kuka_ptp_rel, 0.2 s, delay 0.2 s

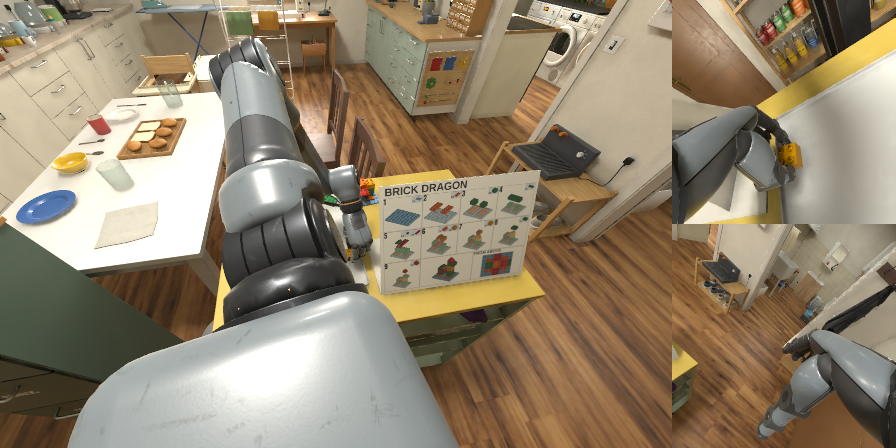R joints 86 42 -40 80 -122 99 -135, 617 -34 1320, 0 0 -100, 100 0 0, 96, tips 17 -13 122, 29 106 123, 6 107 125, -18 107 121. L joints 20 108 -87 98 -14 50 32, 263 463 889, -1 0 -100, -8 100 0, 13, tips 14 -26 123, 25 -66 124, 6 -44 71, -13 -40 63. Torso joints 760. Base. Head 71 49. Camera 76 74 1512, 21 62 -75, 95 -33 0

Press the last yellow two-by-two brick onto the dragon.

R: PTP_REL {A1 0.08, A2 -0.13, A3 -0.06, A4 -0.17, A5 -0.06, A6 -0.02, A7 -0.02}
L: PTP_REL {A1 2.13, A2 -1.68, A3 2.80, A4 -5.64, A5 -7.71, A6 8.53, A7 -0.95}
L: GRIP(0.3)
L: SET_middle({middle_x 0.0, middle_y 0.0, middle_z -1.5})
L: SET_ring({ring_x 0.0, ring_y -0.5, ring_z -1.5})
